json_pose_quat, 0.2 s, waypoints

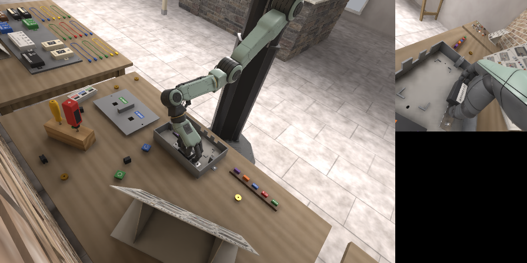R 597 -388 38, 2 -2 -100, 69 72 0, 78, tips 20 7 148, 31 105 150, 8 105 150, -13 49 79. Base. Camera 1249 -484 835, -69 13 -71, 1 99 17
{"arm": {"position": [0.597, -0.388, 0.038], "rotation": [0.011, 0.373, 0.928, -0.005], "gripper": 0.078, "thumb": [0.020, 0.007, 0.148], "index": [0.031, 0.105, 0.150], "middle": [0.008, 0.105, 0.150], "ring": [-0.013, 0.049, 0.079]}, "base": [0.000, 0.000, 0.000]}

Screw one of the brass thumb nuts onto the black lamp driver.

{"arm": {"position": [0.597, -0.388, 0.060], "thumb": [0.020, 0.008, 0.148]}}
